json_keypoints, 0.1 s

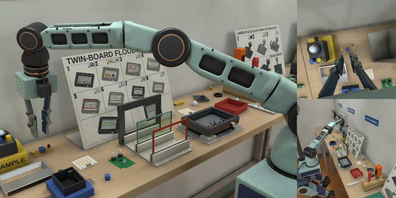R 592 457 95, 18 2 -98, 10 -100 0, 22. Base. Camera -226 703 483, 73 -59 -35, -63 -77 0
{"arm": {"points": [570.6, 454.4, 213.5, 589.8, 477.6, 95.5, 593.8, 435.8, 95.4]}, "base": [0.0, 0.0, 0.000]}

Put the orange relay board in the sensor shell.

{"arm": {"points": [579.2, 452.3, 197.5, 598.5, 475.6, 79.5, 602.6, 433.9, 79.4]}}
